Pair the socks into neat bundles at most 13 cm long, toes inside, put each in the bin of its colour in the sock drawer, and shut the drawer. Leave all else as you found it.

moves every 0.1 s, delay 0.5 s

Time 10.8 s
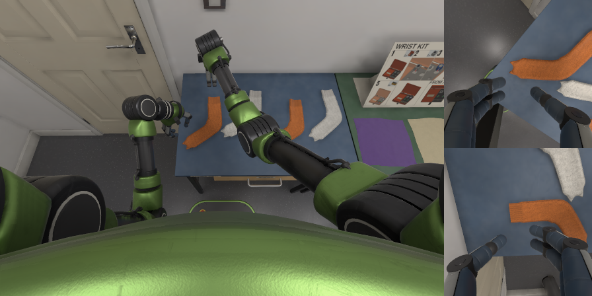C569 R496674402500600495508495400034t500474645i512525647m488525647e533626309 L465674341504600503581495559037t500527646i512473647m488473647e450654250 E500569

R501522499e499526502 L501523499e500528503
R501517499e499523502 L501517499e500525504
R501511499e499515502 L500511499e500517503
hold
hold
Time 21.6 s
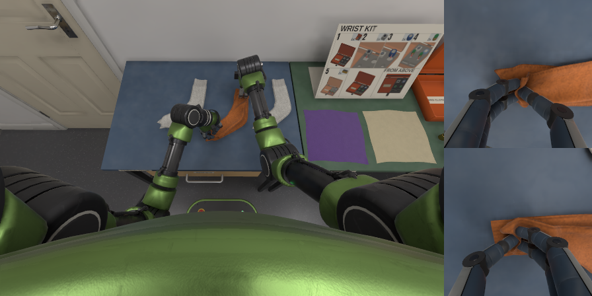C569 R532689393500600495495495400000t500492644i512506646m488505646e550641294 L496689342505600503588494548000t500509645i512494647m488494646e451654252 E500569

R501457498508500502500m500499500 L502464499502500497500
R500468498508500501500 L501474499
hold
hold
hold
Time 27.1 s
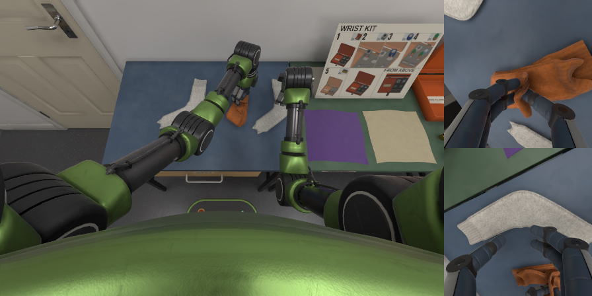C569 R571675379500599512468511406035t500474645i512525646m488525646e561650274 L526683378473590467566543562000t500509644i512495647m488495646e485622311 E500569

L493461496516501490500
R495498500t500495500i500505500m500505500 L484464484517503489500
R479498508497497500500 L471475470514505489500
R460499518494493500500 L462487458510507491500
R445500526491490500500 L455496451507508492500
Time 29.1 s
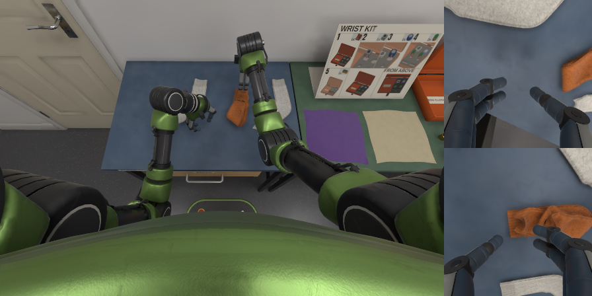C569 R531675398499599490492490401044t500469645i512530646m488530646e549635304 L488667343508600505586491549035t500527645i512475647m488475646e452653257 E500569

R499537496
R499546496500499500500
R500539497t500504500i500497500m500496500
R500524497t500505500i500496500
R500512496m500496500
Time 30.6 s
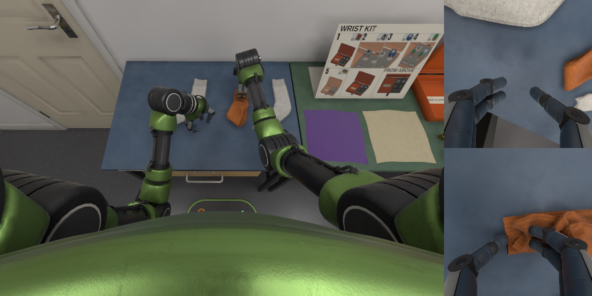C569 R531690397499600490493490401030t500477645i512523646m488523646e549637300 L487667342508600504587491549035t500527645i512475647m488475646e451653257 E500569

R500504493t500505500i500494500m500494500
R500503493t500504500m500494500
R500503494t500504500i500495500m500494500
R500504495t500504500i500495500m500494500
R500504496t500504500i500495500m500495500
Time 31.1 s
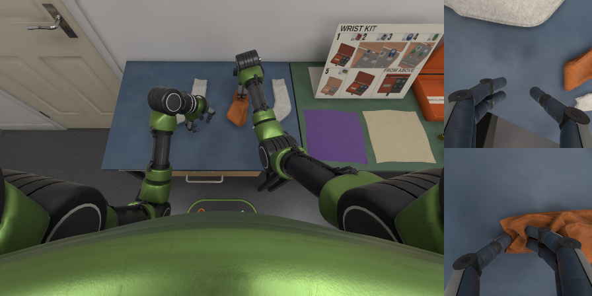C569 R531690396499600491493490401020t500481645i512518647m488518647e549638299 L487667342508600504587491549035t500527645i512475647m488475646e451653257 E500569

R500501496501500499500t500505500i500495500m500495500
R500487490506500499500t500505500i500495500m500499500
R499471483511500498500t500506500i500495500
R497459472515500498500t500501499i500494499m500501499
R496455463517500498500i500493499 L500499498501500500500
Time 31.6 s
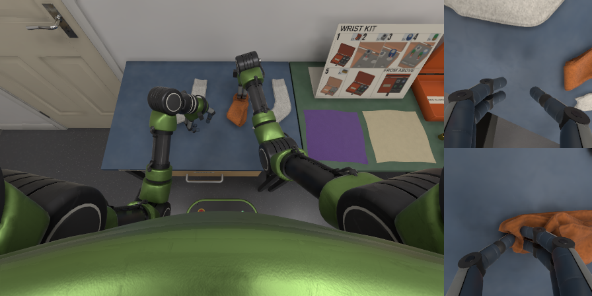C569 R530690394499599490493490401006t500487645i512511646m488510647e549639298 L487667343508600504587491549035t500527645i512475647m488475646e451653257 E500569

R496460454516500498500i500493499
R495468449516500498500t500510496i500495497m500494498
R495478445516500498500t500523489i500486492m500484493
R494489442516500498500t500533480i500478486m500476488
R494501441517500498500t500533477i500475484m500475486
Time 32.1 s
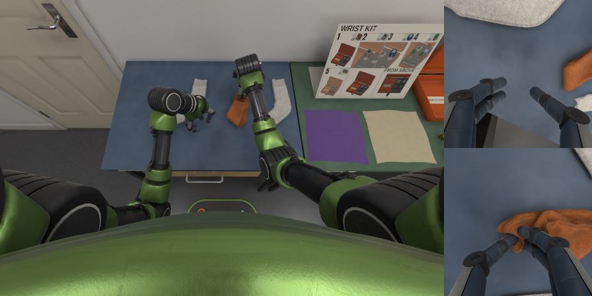C569 R530683390501600499493499400001t500490647i512507647m488510647e550643290 L487667342508600504587491549035t500527645i512475647m488475646e451653256 E500569

R494513443518500498500t500532478i500475485
R496527451519501498500
R496536461520500498500t500531480i500476486
R497530472515499499500t500523487i500484491m500484492
R498517480t500508496i500497497m500496498
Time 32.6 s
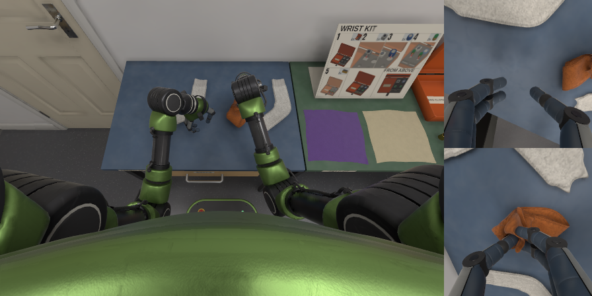C569 R528671371504597522493522403000t500492645i512504646m488507646e554652266 L487667342508600504587491549035t500527645i512475647m488475646e451653256 E500569

R499504485t500488500i500515500m500513501
R499496486t500482500i500520500m500518501
R499490483t500480501i500522501m500519501
R499482482t500494501i500506501m500505501
R499468487499500500500t500495500i500505500m500505500
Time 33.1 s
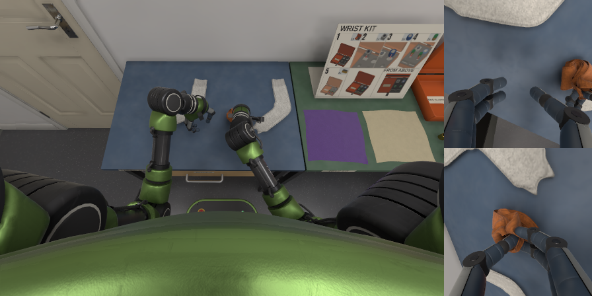C569 R526681354507589546493546412000t500493645i512504646m488506645e566653241 L487667343508600504587491549035t500527645i512475647m488475646e451653257 E500569

R499458499497501500500t500499500i500501500
R499465522492501501500
R499479545488501502500m500501500
R499493561485501502500
R499499567485501502500 L501500501500499500500t500501500i500499500m500499500
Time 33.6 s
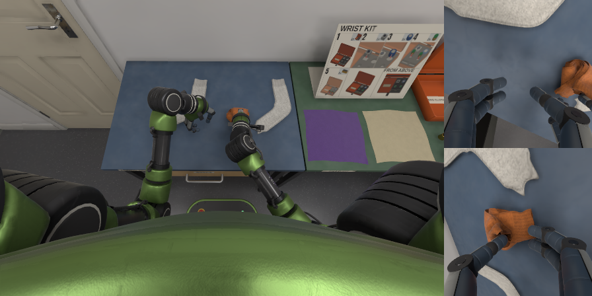C569 R525679348506587548494549413032t500475645i512524646m488524646e570652236 L487667343508600504587491549035t500527645i512475647m488475646e451653257 E500569

R500501569485501502500 L507502506500494501500
R500501569485501502500 L513505511499488501500
R500501569485501502500 L518507516499483502500i500499500
R501502569485501502500 L520508518499480502500
R500502569485501502500 L521507519499479502500
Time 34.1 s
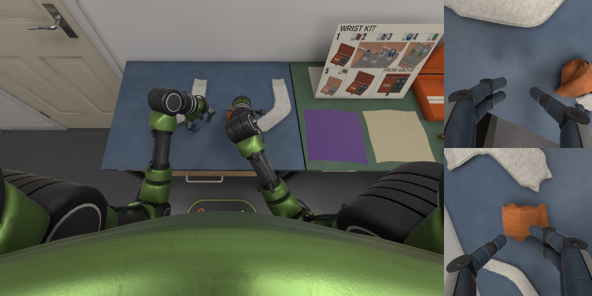C569 R525669357505592538492539408034t500474645i512525646m488525646e561654249 L487667343508600504587491549035t500527645i512475647m488475646e451653257 E500569

R500502569485501503500 L520507518500480501500
R500502569485502503500 L515504513500486501500
R500502565486502502500 L508502507
R500500546490501502500
R500499524
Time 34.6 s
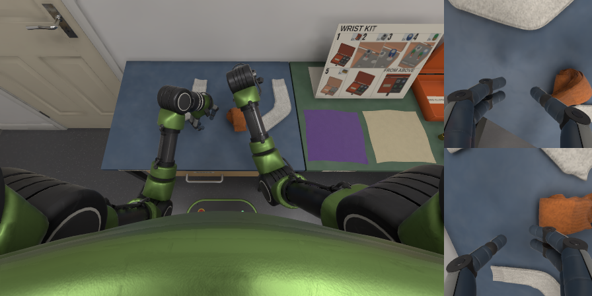C569 R525670384503598517490517402034t500474645i512525646m488525646e549647281 L492670347505600504578493562037t500527645i512474647m488474646e453653260 E500569

R500499507
hold
hold
hold
B500497500
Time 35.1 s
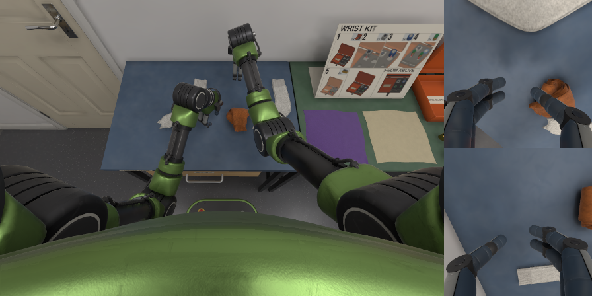C569 R525672410500600496488496401034t500474645i512525646m488525646e544627311 L497672352503600504565495575037t500527645i512474647m488474646e455653263 E500569

B500487500
B500472500
R504499499500500500500 B499458499
B499447499
B499440499
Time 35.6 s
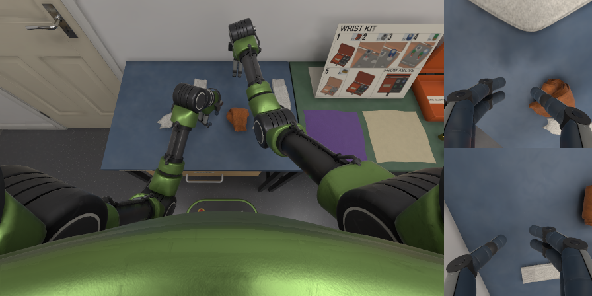C569 R525672413499600495488495401034t500474645i512525646m488525646e544625314 L497671352503600504565495575037t500527645i512474647m488474646e455653263 E500569

B499437499
B499439499
B499444499
B499453500
B499464500
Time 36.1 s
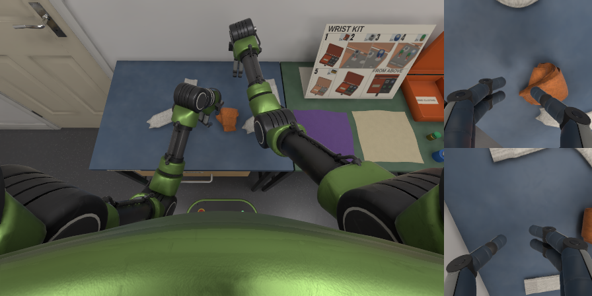C569 R526672412500600495488495401034t500474645i512525646m488525646e546625314 L498672352503600504566495575037t500527645i512474647m488474646e457653263 E500569

B500479500
hold
R496499499
hold
hold
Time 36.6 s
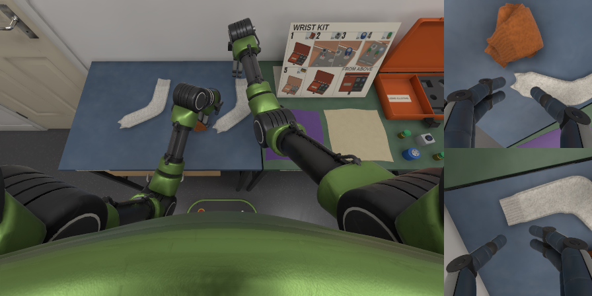C569 R525672412499600495488495401034t500474645i512525646m488525646e543625314 L496672352503600504565495575037t500527645i512474647m488474646e454653263 E500569

hold
hold
hold
hold
hold
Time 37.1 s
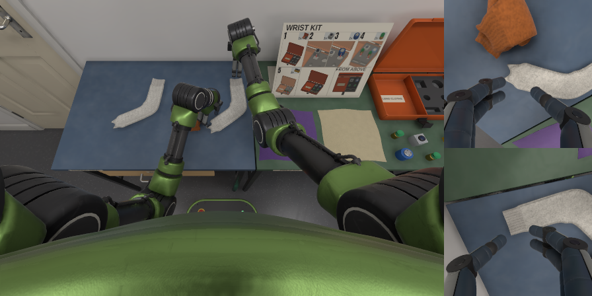C569 R525672412500600495488495401034t500474645i512525646m488525646e545625314 L497672352503600504565495575037t500527645i512474647m488474646e456653263 E500569

R498515499 L497516499
R496531499 L496532500
R496543498500501500500 L495543499
R496543498 L495542500
R497536498 L496536499500500499500
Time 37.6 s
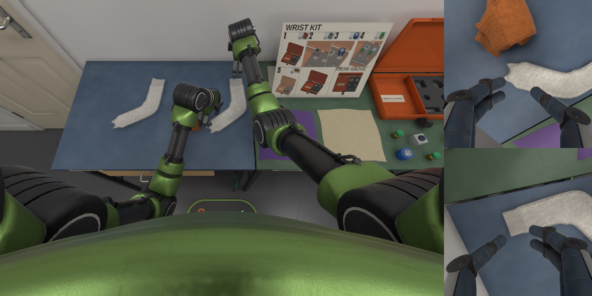C569 R525672412499600495488495401034t500474645i512525646m488525646e544625314 L497672352503600504566495575037t500527645i512474647m488474646e455653263 E500569

R498528498t500503500i500496500m500496500 L498529499t500496500i500504500m500503500
R499518498t500504500 L500518499t500495500i500505500m500504500
R500509497t500504500i500496500m500495500 L502509501i500505500
R500503496t500504500i500496500m500495500 L502503502t500495500i500505500m500504500
R500503495t500504500i500496500 L503502502t500495500i500505500m500504500
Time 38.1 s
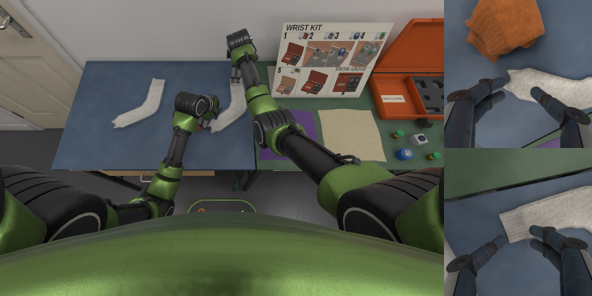C569 R524683412500600495487495401034t500474645i512525646m488525646e543625314 L496683352503600504566495575037t500527645i512474647m488474646e453653259 E500569

R500503495i500496500m500495500 L503502503t500495500m500504500
R500503495t500504500i500496500m500495500 Lt500495500i500504500m500504500
R500502494i500496500 L502501502t500495500i500504500m500504500
R500502494t500503500i500496500m500495500 L502501502t500495500i500504500
R500503494t500503500i500496500m500496500 L503502502t500495500i500504500m500504500
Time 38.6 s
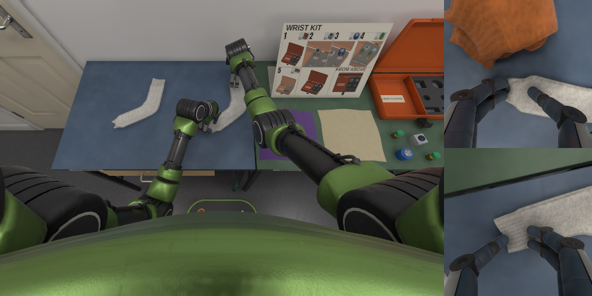C569 R524690413499600495487495401025t500478645i512521646m488520646e543625314 L495690353504600504566495575028t500522645i512478646m488478646e453653258 E500569

R500503495t500503501i500496501m500496501 L503502502t500495500i500504500m500504500
R500503495t500503501i500496501m500496501 L503502501t500496500
R500503495t500503501i500496501m500496501 L502502501t500496500i500504500m500504500
R500503495t500504500i500495500m500495500 L502502501t500496500m500504500
R500503495t500505500i500495500m500494500 L502502501t500496501i500504501
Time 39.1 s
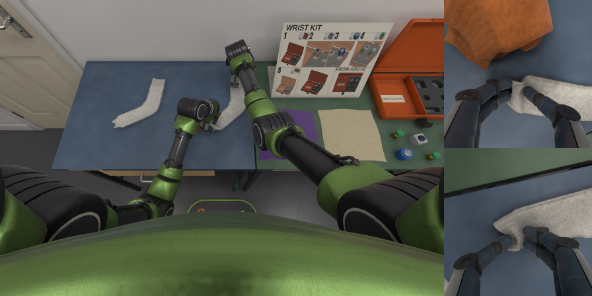C569 R523690411499600495487495401014t500483645i512515646m488514646e543626313 L496690354504600504565495575015t500515645i512484646m488483646e453653259 E500569

Rt500505500i500495500m500494500 Lt500496501i500504501m500504501
R500502496t500505500i500495500m500495500 L501500500t500496500i500504500m500504500
R501493497t500505500i500495500m500495500 L500491499t500495500i500506500m500505500
R501481497t500506500i500494500 L500480499t500499499i500507499m500506499
R501466498t500514493i500490495m500489495 L500466499
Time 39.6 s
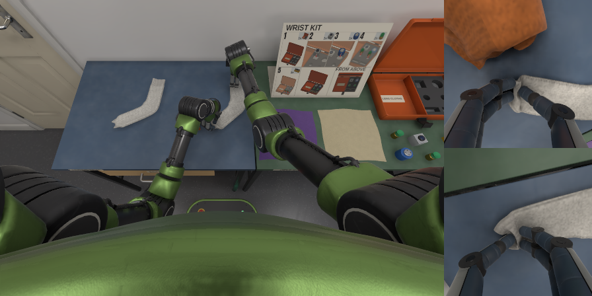C569 R523690410499600495487495401004t500488646i512509647m488508647e544627312 L497690355504600504565494575004t500509645i512489646m488488646e454653260 E500569

R500454499t500527484i500479489m500478488 L500454499501500500500i500508499m500507499
R500447498t500536474i500471482m500470481 L500448498502500500500t500498499i500507499m500506499
R500444498t500535476i500472483m500471482 L500444498503500499500m500506499
R500442499t500534476 L500443499t500485493i500512494m500510495
R500445499 L500445499502500499500t500473484i500521488m500520489
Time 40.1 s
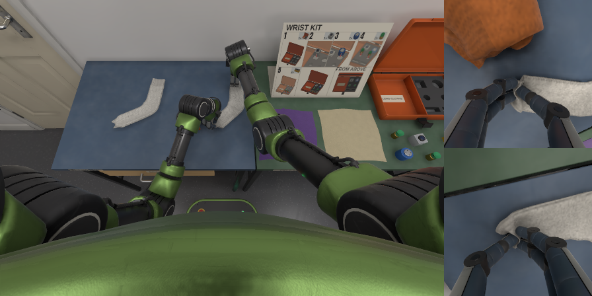C569 R523688409499600495487495401000t500491647i512505648m488504648e544628311 L498688355504600504566495575000t500506647i512492648m488491647e454653261 E500569

R500460499 L500460499t500464475i500529481m500527483
R500477499 L500477499i500528482
hold
Lt500466477
hold
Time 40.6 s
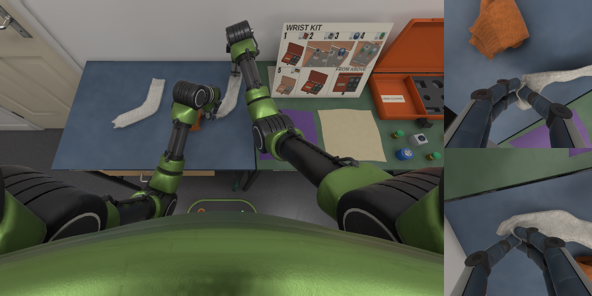C569 R523668409499600495487495401000t500493646i512503647m488502647e543627312 L498668355505600507565492575000t500509647i512495648m488495648e456652266 E500569

hold
hold
B500505500
B501514500
B502525499
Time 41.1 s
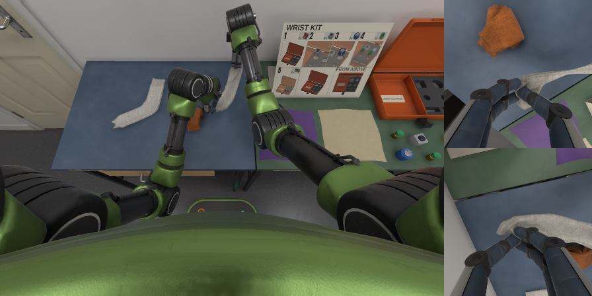C569 R523658409499600495487495401000t500493646i512503647m488502647e543625313 L498658355505600507565491575000t500508646i512496647m488496646e458651270 E500569

B503535499
B503545500
B504553500
B504560500
B505564499
B505567499
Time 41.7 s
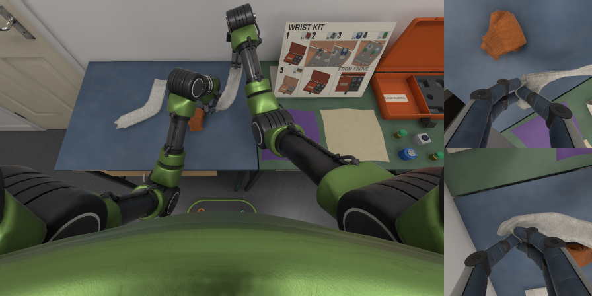C569 R522658409499600495487495401000t500493646i512503647m488502647e541625314 L497658355505600508566491575000t500508646i512496647m488496646e455651270 E500569

B505568499
B505568500
B505565500
B505561500
B504554499
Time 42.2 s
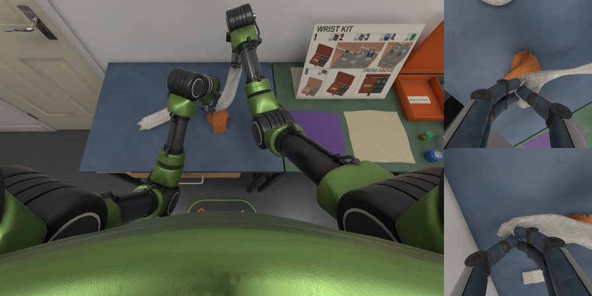C569 R523658409499600495487495401000t500493646i512503647m488502647e542625314 L497658355505600507565491575000t500508646i512496647m488496646e457651270 E500569

B503546499
B502537500
B502528500
B502517500
hold
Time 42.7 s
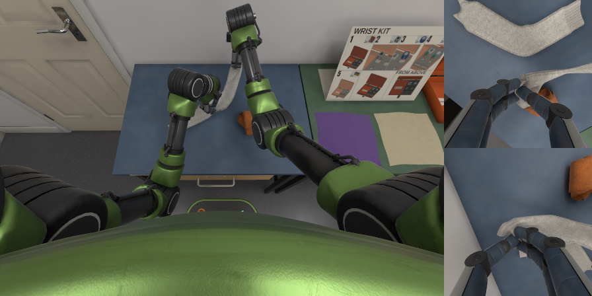C569 R524658409500600495487495401000t500493646i512503647m488502647e544625313 L498658355505600507565491575000t500508646i512496647m488496646e458651270 E500569

hold
hold
hold
hold
hold
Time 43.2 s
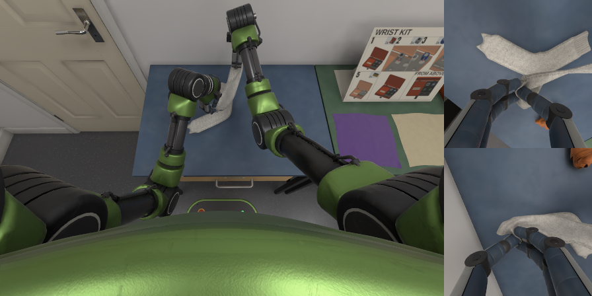C569 R524658409500600495487495401000t500493646i512503647m488502647e544625314 L498658355505600507565491575000t500508646i512496647m488496646e459651270 E500569

R499499499
hold
hold
hold
hold
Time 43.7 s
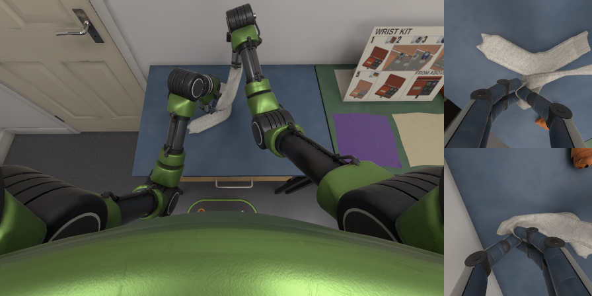C569 R523658409499600495487495401000t500493646i512503647m488502647e542625314 L497658355505600507565491575000t500508646i512496647m488496646e457651270 E500569

R499506480500507500500 L486506489499507501500
R497513462500514500500 L473513479498514502500
R496523454500516500500 L467523475497516502500
R495529460500514500500 L469529478497514501500
R492535477500509500500 L476535489498509501500
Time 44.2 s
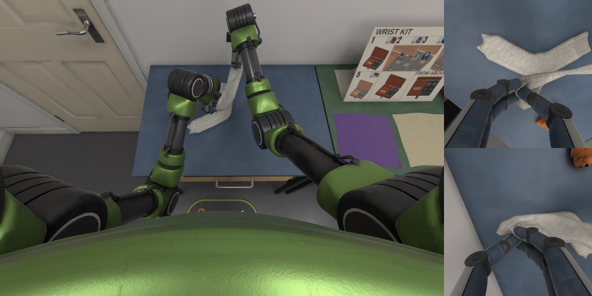C569 R523658409499600495487495401000t500493646i512503647m488502647e543625313 L497658355505600507565491575000t500508646i512496647m488496646e457651270 E500569

R489540493t500533477 L481539499
R486539504 L483539507
R483537508 L483537509
R482533509 L482533509
R483530508 L483530508
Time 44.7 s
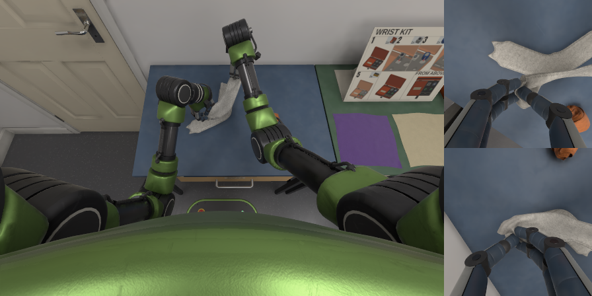C569 R522664397498600496473495404000t500494646i512503647m488502647e543633304 L489664349504600504576494565000t500508646i512496647m488496646e454653263 E500569

R485528508 L484529508
R487526507i500474484m500473483 L486527507i500527483m500525485
R491518507t500525484i500482489m500481488 L489520503t500475484i500519488m500518489
R496510506t500511495i500494496m500494496 L491510499t500489494i500507495m500506496
R500503506t500491500i500512500m500512500 L493503496t500509499i500489499m500488500
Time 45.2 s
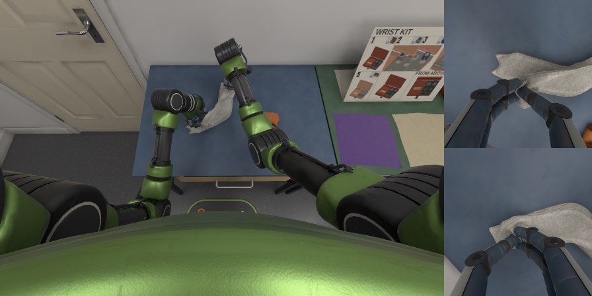C569 R516680397498600495469495405000t500494646i512503647m488502647e541634302 L481679351504600503579495562000t500508646i512496647m488496646e451653258 E500569

R502500506t500497500i500505500m500506500 L494500494t500503500i500495499m500495500
R503500507t500487501i500513500m500514500 L494499494t500512501i500486500m500486501
R503497506t500482500i500520500m500518500 L494496494t500506501i500493501m500494501
R503485504t500482500i500522499 L496485496t500512500i500488500m500488500
R502471502t500485499m500512500 L498473498501500499500t500516500i500484500m500483500
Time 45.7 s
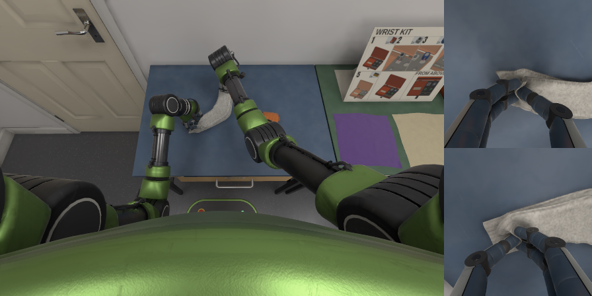C569 R511689401498600495469495405000t500494645i512504647m488503647e538631306 L476689353504600503579495562000t500508645i512495647m488496646e451653257 E500569

R501459500t500494500i500504500m500504500 L501465499502500498500t500517500i500483500m500483500
R500457499t500501500i500497501 L502464500502500497500t500512500
R500468499i500495501 L502474500
R500481499
hold
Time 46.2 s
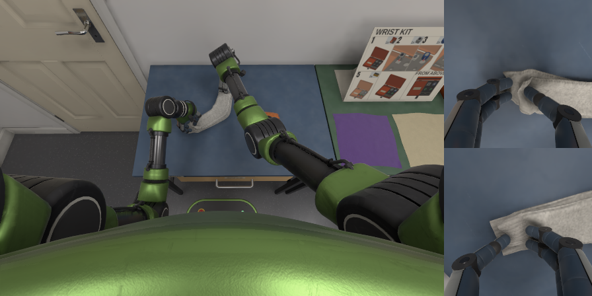C569 R512688404498600495469495405029t500477645i512523646m488521647e538629308 L473688351504600503578495562018t500518646i512483647m488483647e451654255 E500569

Lm500499500
hold
hold
R522499490500504500500 L498516500501501500500
R544500481500508500500 L495533501
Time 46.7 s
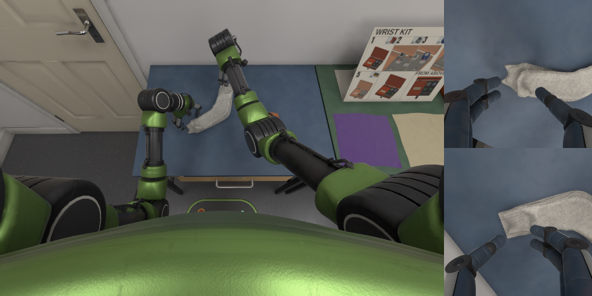C569 R512675404498600496469495405036t500473645i512526647m488525647e538628309 L474677352507600505578492562051t500535646i512466647m488467647e451653257 E500569

R563500474500511500500 L495541501
R570500471500512500500 L498536500500501500500t500496500i500504500m500504500
R571499471500512500500 L500522500t500495500i500505500m500505500
R571500471499512500500 L502511501t500495500i500505500m500505500
R570500471499512500500 L502504501t500495500i500505500m500505500
R566500472499512500500 L503502501t500495500i500505500m500505500
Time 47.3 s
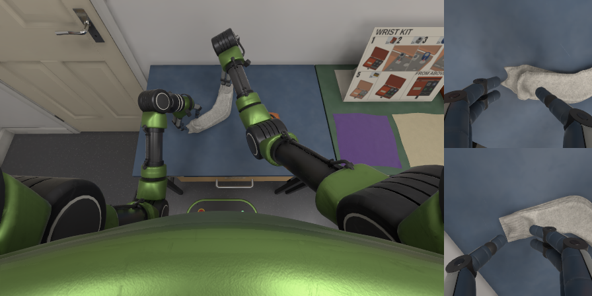C569 R517674402498600495466495406035t500474645i512525647m488525647e541631307 L473680352507600505579491561052t500535646i512466647m488466647e451653256 E500569

R548500479499509499500 L503502501t500495500i500505500m500505500
R527499488 L503502501t500495500i500505500m500505500
R510499495500502499500 L503501502t500495500i500505500m500505500
L503501502t500495500i500505500m500505500
L503501502t500495500i500505500m500505500
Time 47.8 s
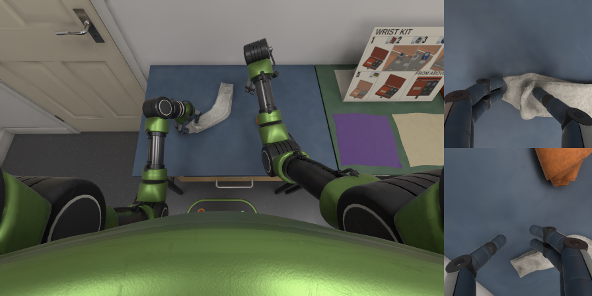C569 R545674391497600496451495413035t500474645i512525647m488525647e552641295 L472689353507600505579491560043t500530646i512471647m488470647e450654255 E500569

L503501501t500495500i500505500m500504500
L503501501t500495500i500504500m500504500
L503501501t500495500i500504500m500504500
L503501501t500495500i500504500m500504500
L503501501t500495500i500504500m500504500
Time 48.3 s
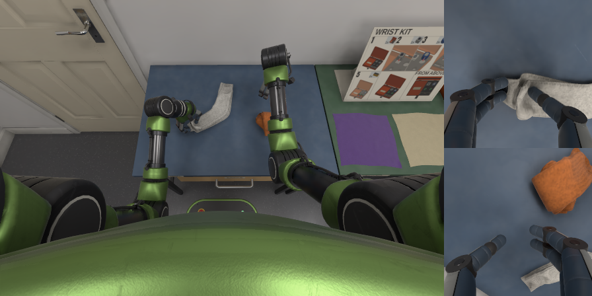C569 R557674385497600496444495417035t500474645i512525647m488525647e556644291 L473690354507600505579492560029t500523646i512478646m488477646e450654256 E500569

L503501501t500495500i500504500m500504500
Lt500495500i500505500m500504500
L502502501t500495500m500504500
L502502500t500495500i500505500m500504500
L503502501t500495500i500505500m500504500
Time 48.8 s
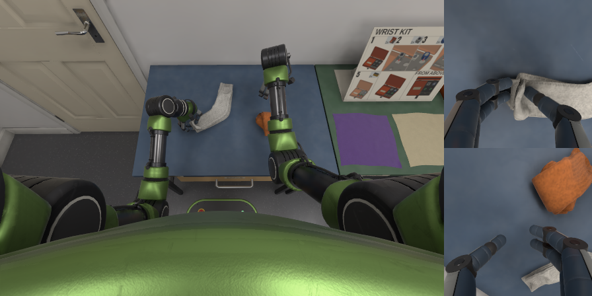C569 R557674385497600496444495417035t500474645i512525647m488525647e556644291 L475690355507600505579491560017t500516646i512484646m488482646e450653257 E500569

Lt500497500i500505500m500504500
Lt500501500i500506500m500505500
L502500500t500501500i500507499m500505500
L506486504496498504500i500508499m500505500
L512470510493496507500i500508499m500506500
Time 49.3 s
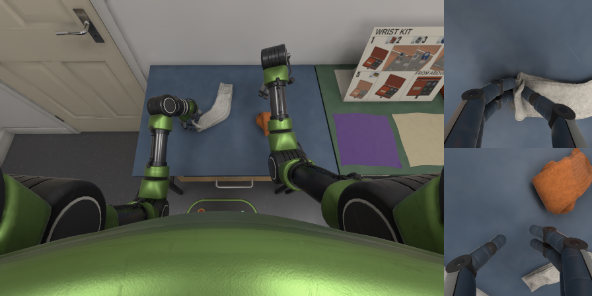C569 R557674385497600496444495417035t500474645i512525647m488525647e556644291 L476690356507600506579491560005t500510646i512489647m488487646e450653257 E500569

L519458518491495510500m500506500
L526456524490494511500m500507499
L532462529491495511500t500493498i500507497m500505498
L536470534491495511500t500482491i500515492m500512493
L539480537491495511500t500471484i500524487m500520488
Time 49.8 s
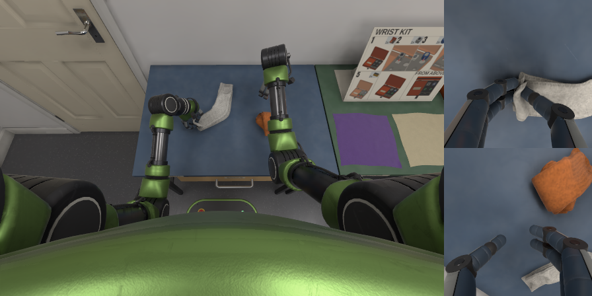C569 R557674385497600496444495417035t500474645i512525647m488525647e557644291 L477689356506600505579492561002t500511646i512493648m488492647e451653259 E500569

L541490539491494511500t500465476i500530481m500527483
L541502538491494512500t500466477m500526484
L539514536491494513500t500467478
L533528531491494513500
L526537525492495513500t500468479i500529482m500525485
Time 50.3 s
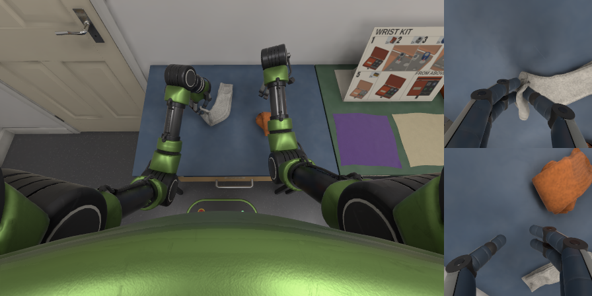C569 R557674385497600496444495417035t500474645i512525647m488525647e556644291 L486674365492599492574511566000t500511646i512495648m488496647e458648280 E500569

L517530517494496510500t500476486i500520488m500517490
L510516512t500489495i500507495m500505496
L506503510t500508500i500488498m500487500
L504496510t500516500i500481498m500480500
L505489513t500519501i500480499m500479500
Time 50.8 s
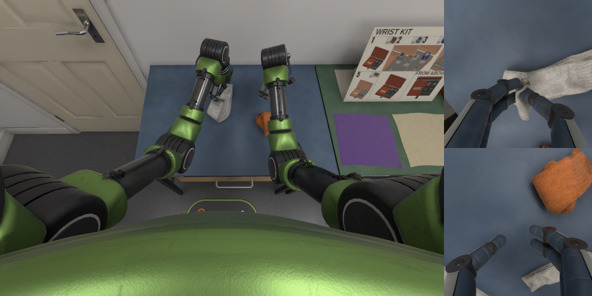C569 R557674385497600496444495417035t500474645i512525647m488525647e556644290 L502676380476594477565533569000t500509645i512496648m488496646e471635302 E500569

L506481515t500505501i500494500m500494500
L504465512t500505500i500495500m500495500
R497499501t500495500i500504500m500505500 L498453505501501499500i500497500m500498500
R485499507499497500500 L485456490504502495500t500504500
R469499514499495500500i500504500m500504500 L471470474507503491500
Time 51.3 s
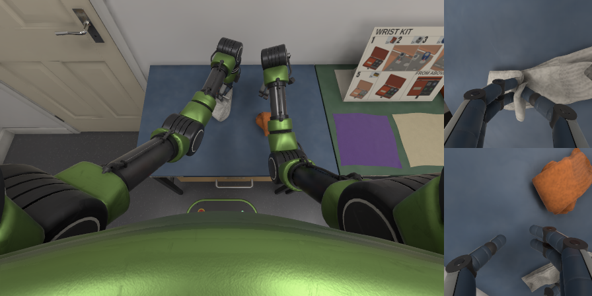C569 R557674385497600496444495417035t500474645i512525647m488525647e556644290 L507683386468590471559543569010t500514645i512488646m488488646e478626311 E500569

R456500520499493501500 L458486461509504488500i500499500
R447500523499492501500 L451494453511505487500
R444500525499491501500 L448499449511505487500
R444500526499491501500 L447500448511505487500
R444500526499491501500 L447501447511505487500
